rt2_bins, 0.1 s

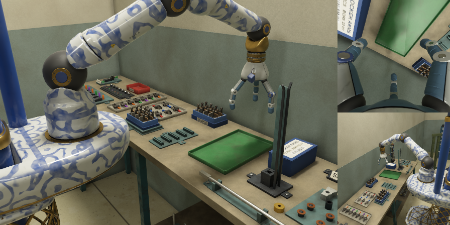R 629 -151 159, -1 0 -100, -6 100 0, 125, tips 0 -71 147, 61 35 147, -60 35 147. Base. Camera -174 -827 539, 52 77 -37, 82 -57 -4

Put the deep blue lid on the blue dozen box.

0 128 128 128 128 128 128 31 128 128 128 128 128 128 128 128 128 128 123 128
